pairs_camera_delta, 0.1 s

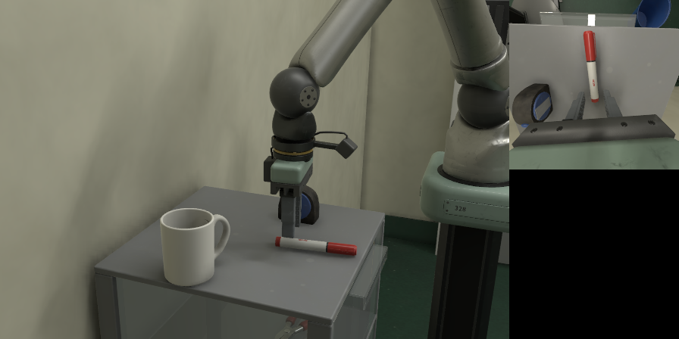R 61 92 989, 0 94 33, -27 32 -91, 34. Camera 456, 0 -94 -33

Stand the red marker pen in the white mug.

position x=-9 y=+7 z=+5
